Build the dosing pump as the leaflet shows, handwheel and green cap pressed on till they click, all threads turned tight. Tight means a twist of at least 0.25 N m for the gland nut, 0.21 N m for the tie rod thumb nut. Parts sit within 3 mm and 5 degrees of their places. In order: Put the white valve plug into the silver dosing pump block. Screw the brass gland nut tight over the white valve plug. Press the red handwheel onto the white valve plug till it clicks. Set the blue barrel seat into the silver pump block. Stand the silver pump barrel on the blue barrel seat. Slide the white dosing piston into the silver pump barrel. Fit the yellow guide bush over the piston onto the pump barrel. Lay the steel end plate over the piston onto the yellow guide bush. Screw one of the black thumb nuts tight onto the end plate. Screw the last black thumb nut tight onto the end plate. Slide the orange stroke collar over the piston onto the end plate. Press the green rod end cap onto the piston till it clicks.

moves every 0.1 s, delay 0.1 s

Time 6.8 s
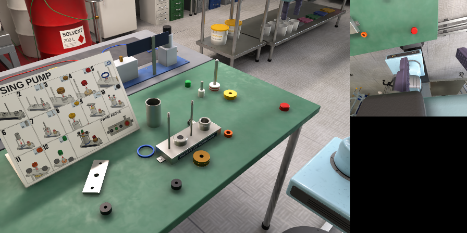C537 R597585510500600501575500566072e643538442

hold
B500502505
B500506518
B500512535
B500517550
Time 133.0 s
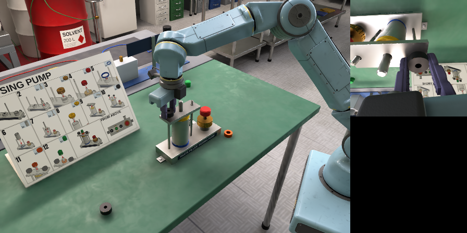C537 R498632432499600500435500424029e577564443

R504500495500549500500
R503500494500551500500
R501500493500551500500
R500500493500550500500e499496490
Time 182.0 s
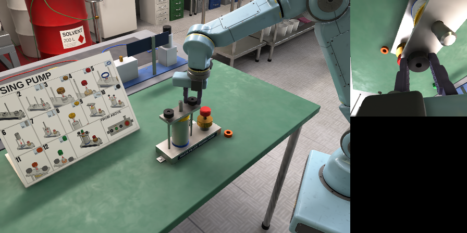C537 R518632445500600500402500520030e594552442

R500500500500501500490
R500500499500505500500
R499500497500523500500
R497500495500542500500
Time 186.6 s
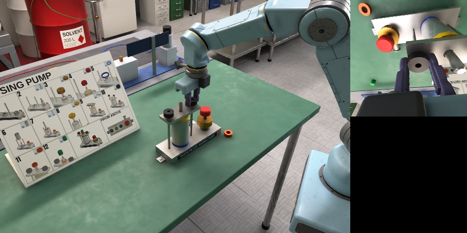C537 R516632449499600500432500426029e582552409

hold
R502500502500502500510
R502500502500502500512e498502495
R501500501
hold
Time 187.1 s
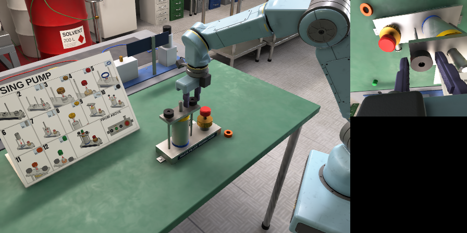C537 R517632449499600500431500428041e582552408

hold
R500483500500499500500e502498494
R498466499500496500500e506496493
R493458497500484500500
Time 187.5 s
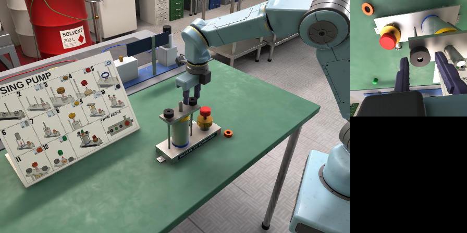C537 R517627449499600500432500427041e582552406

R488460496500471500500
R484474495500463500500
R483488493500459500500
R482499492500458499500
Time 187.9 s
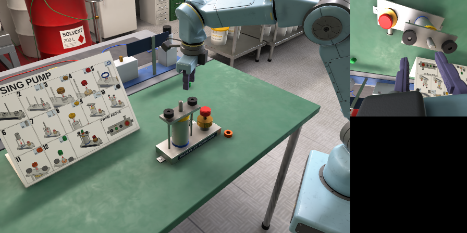C537 R512613447499600500471500404041e584551408

R482504491500457500503
R481507489499457500500
R482508489499458500500
R482510487500458500500
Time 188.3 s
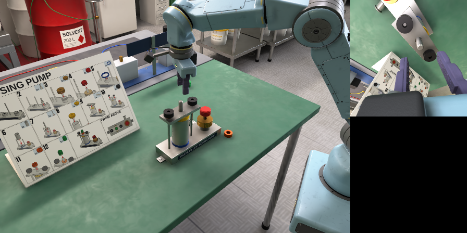C537 R504615443500600500535500406044e580554411

R483510486500458500500
R485510485500459500500
R485510485500458500500
R486511484500457500500
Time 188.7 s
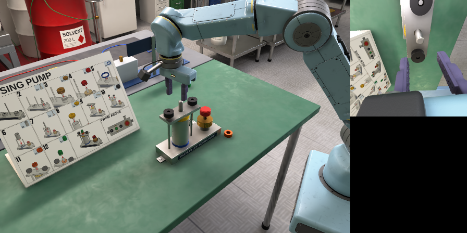C537 R497619436500600500584500445044e575557413

R486512484499458500500
R489514485499463500500
R492515487500470500500
R496509493500482501500
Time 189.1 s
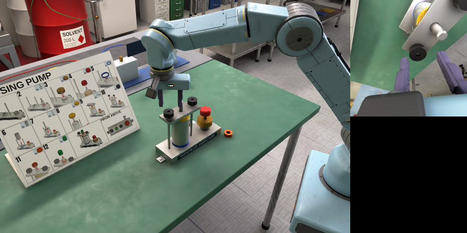C537 R491625430500600500600500501044e571561415

R499503498
R500500500500500500500
R500500500
hold
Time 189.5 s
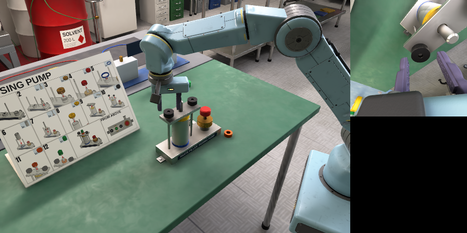C537 R491627428500600500599500512044e570562415

hold
hold
R500511499
R501520499500500500493
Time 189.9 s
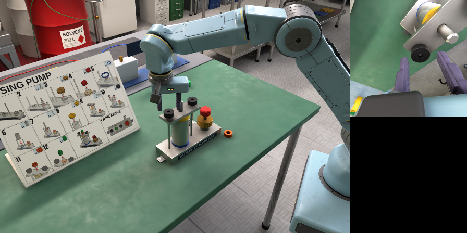C537 R491627429500600500599500511044e570562415

R501516500
R503505500
hold
hold
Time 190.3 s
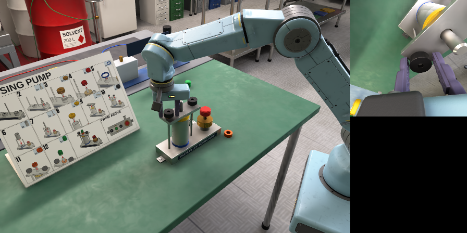C537 R492632428500600500599500511037e570562415

hold
R500500500500500500484
hold
hold
hold
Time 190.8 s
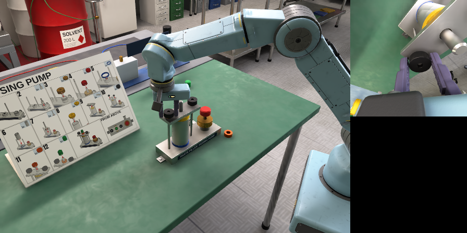C537 R492632428500600500599500511031e570562415

hold
hold
hold
hold
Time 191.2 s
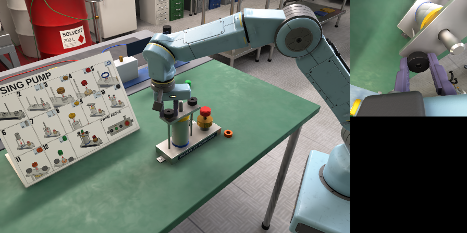C537 R492632428500600500599500511029e570562415

R498500501500511500500
R499500503500520501500
R499500501500515501500
hold
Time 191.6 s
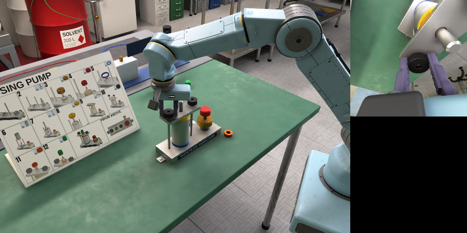C537 R492632429499600500600501496029e570562414

hold
R498500499500503500510
R497500499500503500512
hold
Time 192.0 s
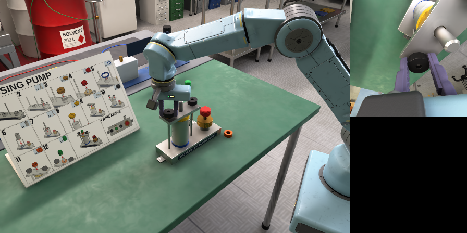C537 R492632429499600500600501493033e570562414

hold
hold
hold
hold
R500483500
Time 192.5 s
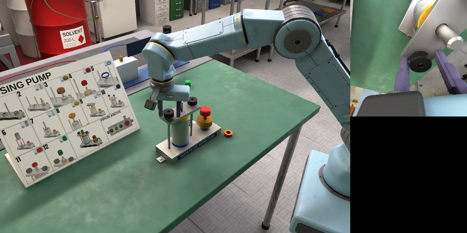C537 R491632429499600500600501491041e570562414

R503466501500497500500
R516460505500486500500
R530466511500474500500
R541484515500465500500
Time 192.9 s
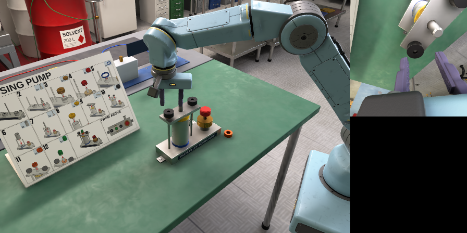C537 R494621430499600500600501501041e574558414

R548505516500460500500
R550520517500459499500
R551526517500459499503
R551528517500459500500
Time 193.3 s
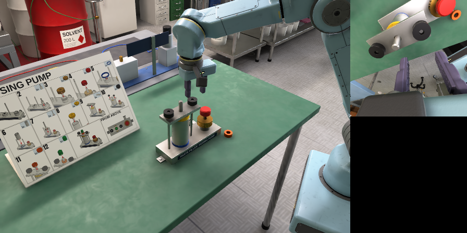C537 R514621437500600500584500555041e591548419

R552529518500459500500
R548532518500463499500
R542537516500467499500
R534541513500473500500
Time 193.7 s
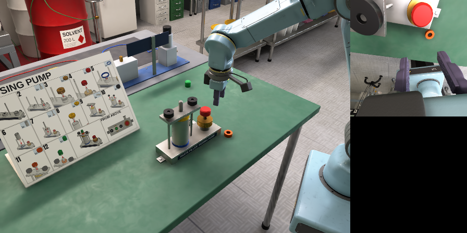C537 R536634445500600500538500592044e603543422

R527543510500480500500
R517544507500487500500
R509544504500493500500
R504540501500497500500
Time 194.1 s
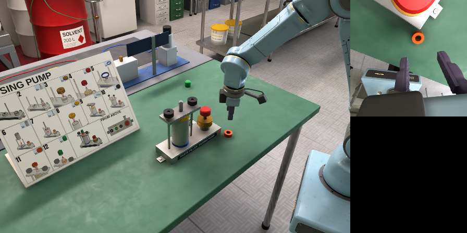C537 R548653450500600500507500600044e602544428

R501533500
R500519500
hold
hold
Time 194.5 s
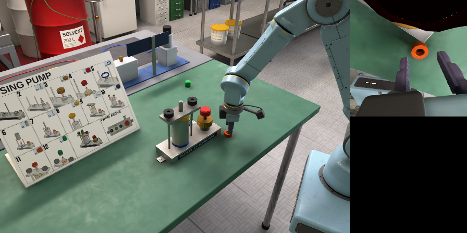C537 R549667451500600500504500600044e593550433

hold
hold
R500506500
R501512500501500500497
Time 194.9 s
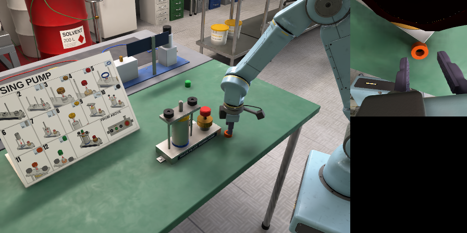C537 R549667451500600500504500600044e593549433

R501514501
R500512501500500500493
R499507502
R500503502
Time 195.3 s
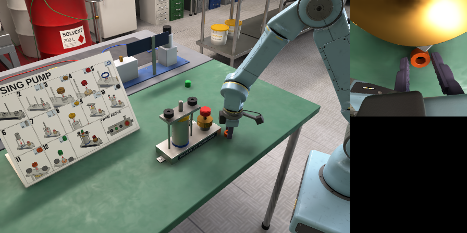C537 R549673451500600500504500600035e589552435

hold
R500500501
R499500501500500500484
R500500500
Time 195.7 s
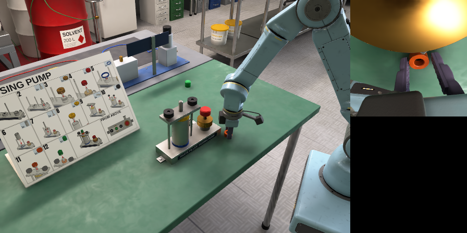C537 R549673452500600500504500600033e589552435

hold
hold
hold
hold
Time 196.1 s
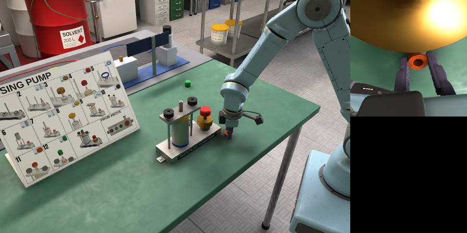C537 R549673451500600500504500600029e589552435

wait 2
R500483500
R500464500
R500448500
R498442500
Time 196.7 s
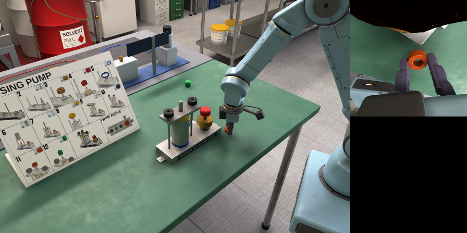C537 R549665451500600501504499600028e594549433

R491440497500499500500
R483443493500498500500
R470451489500496499500
R458459484499494499500
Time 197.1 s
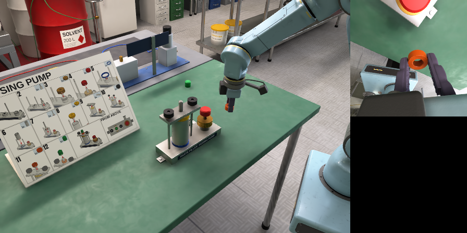C537 R545639450499600501503499600028e607542424

R449470481499492500500
R446479479500492500500
R445484479500492500500
R448488480500493500500
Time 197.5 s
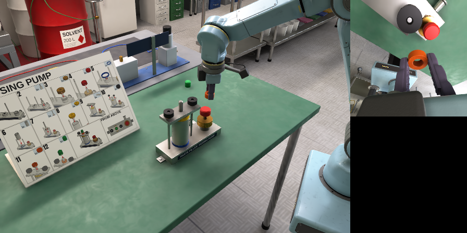C537 R525625442500600501492499600028e599545424

R458494484500494500500
R469500487500496500500
R483502493500498501500
R494501498
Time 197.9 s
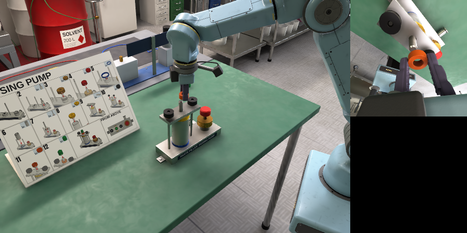C537 R507622435501600501483499599028e585552424

hold
hold
R501506500500500498500
R502512500501500497500
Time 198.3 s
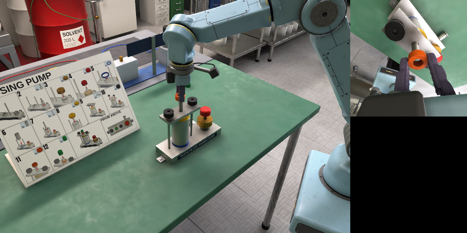C537 R505622434500600501483499599028e584552424

R501519500
R500523500
R500522500
R500517500
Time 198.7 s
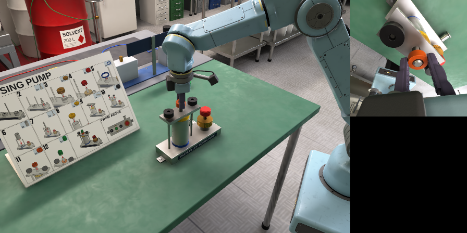C537 R505629434502600502483499599028e582554424

R500509500
hold
hold
R500502499500500499510
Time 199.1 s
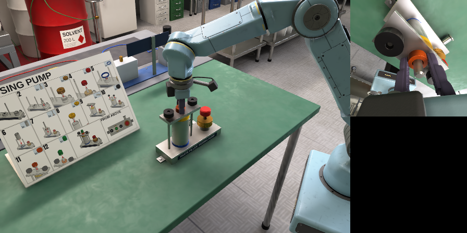C537 R505633434502600502483499599028e581555425

R500501498
R500499498500500500500
R501498499
hold
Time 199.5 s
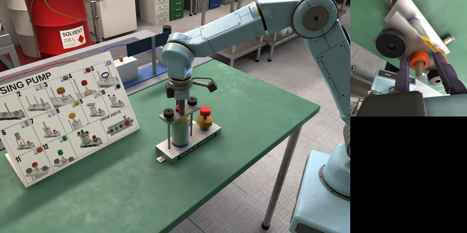C537 R505633433503600502483499599039e581555425

hold
R500483500
R500467504
R502461520500500502500
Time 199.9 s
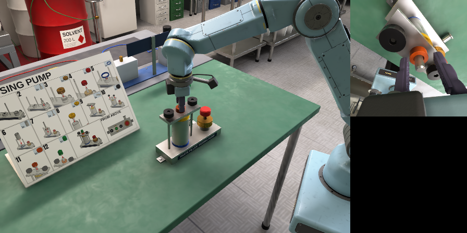C537 R506628433503600502483499599039e582554424

R503469539499500503500
R505489553498499504500
R506512558499499504500
R506524560499499504500
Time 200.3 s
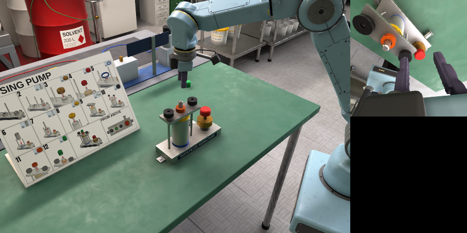C537 R507619451498600500482499598039e586553429

R505527559499499505500
R505528558499500505500
R506529558499500504500
R506528559499499504500
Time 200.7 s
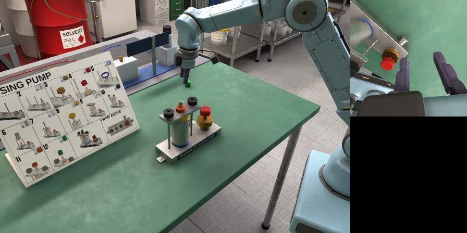C537 R509631477491600498481500598039e585558443

R505528559499499505503e501523540
R505528558499500505500
R506528557499500505500
R505529558499500505500
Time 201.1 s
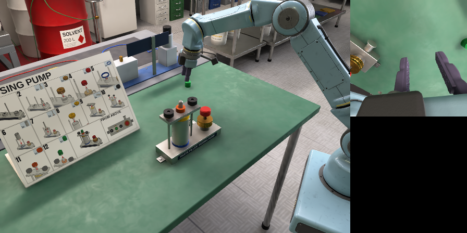C537 R512643503485599497480500598042e585568459

R505528558500499505500
R505528555500499504500
R505527550499500504500
R504526542499500503500
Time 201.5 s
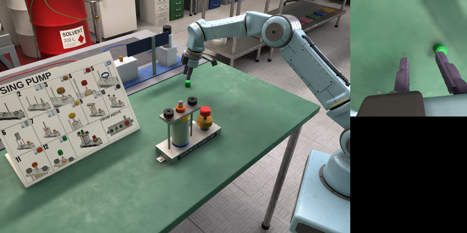C537 R514656528479598495479500598042e584584475

R502522529500500502500
R501513515
R500504504500500501500
hold
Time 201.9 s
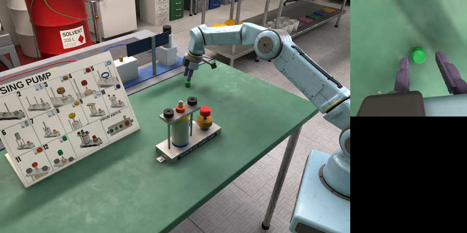C537 R515664539476597494479500598042e583599484

hold
R500508499
R501516499501500500496
R501520500
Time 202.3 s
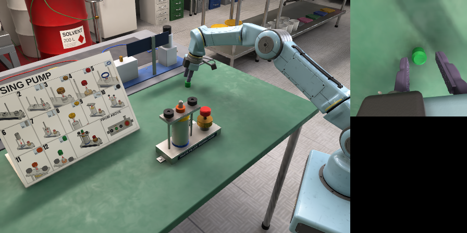C537 R515666538476597495479500598041e583599484

R500517500500500500493
R499511501
R499505503
hold
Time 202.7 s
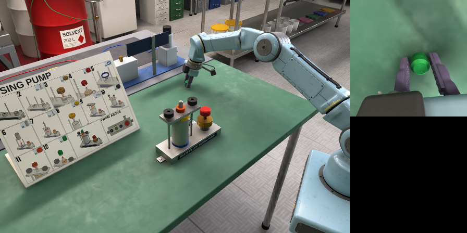C537 R515672539476597495479500598032e583601485

hold
hold
R500499500500500500484
hold
R500500500
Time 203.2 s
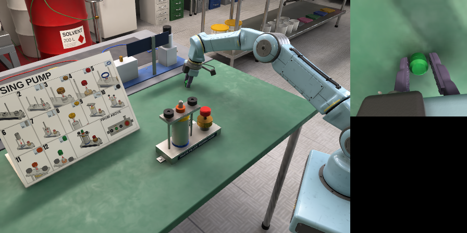C537 R515672539476597495479500598029e583602485

hold
hold
hold
hold
